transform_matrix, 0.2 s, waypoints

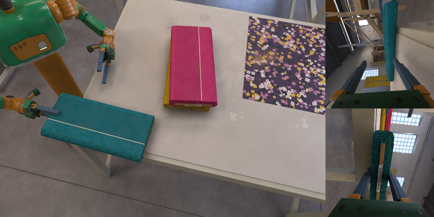R 328 -45 804, 73 69 0, 0 0 100, 44. L 279 189 860, 84 -55 -1, 0 1 -100, 80. Camera 908 96 1672, -39 25 -89, 53 85 1
right matrix: -0.688 0.004 0.726 0.328 0.726 0.003 0.688 -0.045 0.001 1.000 -0.005 0.804; gripper: 0.044
left matrix: -0.549 -0.001 0.836 0.279 -0.836 0.013 -0.549 0.189 -0.010 -1.000 -0.008 0.860; gripper: 0.080

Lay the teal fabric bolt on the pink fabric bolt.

right matrix: -0.692 0.004 0.722 0.306 0.722 -0.001 0.692 -0.057 0.003 1.000 -0.002 0.805; gripper: 0.033
left matrix: -0.549 -0.001 0.836 0.278 -0.836 0.014 -0.549 0.188 -0.011 -1.000 -0.008 0.860
